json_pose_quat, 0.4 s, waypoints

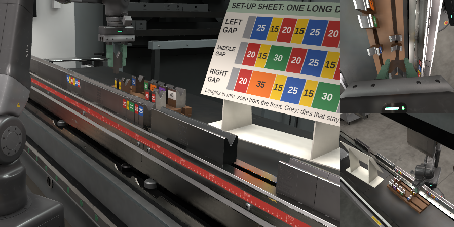R 572 7 129, 0 0 -100, -90 44 0, 36. Base. Camera -598 -863 339, 84 47 -25, 50 -87 3
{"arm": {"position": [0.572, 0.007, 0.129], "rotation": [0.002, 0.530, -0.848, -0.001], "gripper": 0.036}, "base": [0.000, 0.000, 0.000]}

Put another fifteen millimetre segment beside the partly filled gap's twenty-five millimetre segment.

{"arm": {"position": [0.541, -0.030, 0.130], "rotation": [0.001, 0.530, -0.848, 0.000], "gripper": 0.000}}
